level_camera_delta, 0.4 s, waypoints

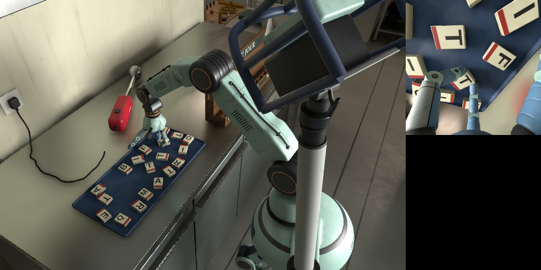R -201 950 1030, 1 100 0, -79 1 61, 92, tips 0 -24 147, 98 57 127, -21 13 147. Base. Camera 971, -1 66 75, 100 1 0

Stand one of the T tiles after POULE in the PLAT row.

R518475501496505504485t500506498i500500500m506492497
